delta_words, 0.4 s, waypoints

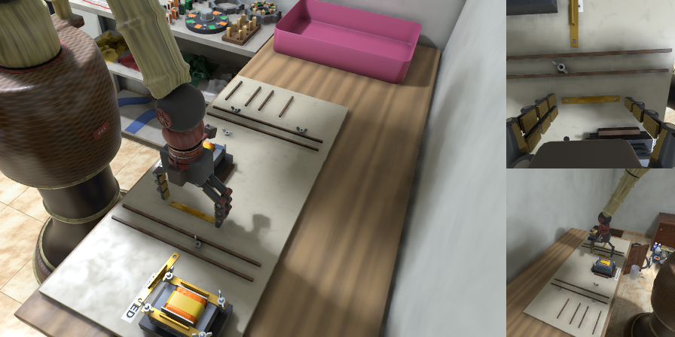R -104 662 507, 0 100 0, -91 0 42, 131. Base. Camera 692, 3 72 69, 100 -4 0

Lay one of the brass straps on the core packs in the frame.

R down 14 tipaway 0 B500500501
